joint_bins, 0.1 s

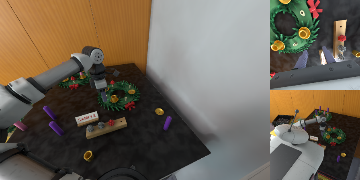R joints -61 109 72 109 66 100 30, 671 17 126, 1 1 -100, -99 -13 -1, 50. Torso joints 666. Base. Head -18 38. Camera 252 -27 470, 75 -25 -62, -31 -95 0

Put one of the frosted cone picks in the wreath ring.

117 126 121 142 124 129 127 116 128 128 128 128 128 128
